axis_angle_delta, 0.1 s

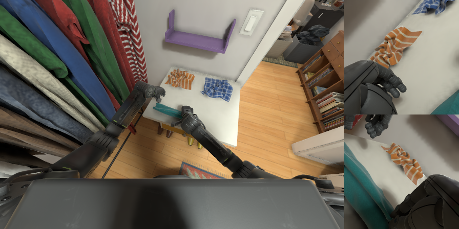R 501 -52 866, 27 0 -96, 96 -2 27, 0, tips 13 33 106, 18 43 106, 4 41 106, -11 38 102, -23 40 92. L 608 90 891, 7 -4 -100, -87 48 -8, 42, tips 13 -12 105, 17 -67 105, 3 -67 105, -10 -67 102, -23 -69 92. Base. Head 0 57. Camera 123 27 1457, 54 -1 -84, 0 -100 2

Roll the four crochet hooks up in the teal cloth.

right position: 0.0 0.0 0.0; thumb: 0.1 1.7 -0.6; index: -0.1 -1.2 -0.4; middle: 0.0 -0.5 -0.2; ring: 0.0 0.0 0.0; little: -0.1 0.0 0.0
left position: 0.8 -0.6 -0.2; rotation: 0.58 0.52 0.63 1.0; thumb: 0.0 0.0 -0.1; index: 0.0 0.1 0.0; middle: 0.0 0.0 0.1; ring: 0.0 -0.1 0.1; little: 0.0 0.1 0.0
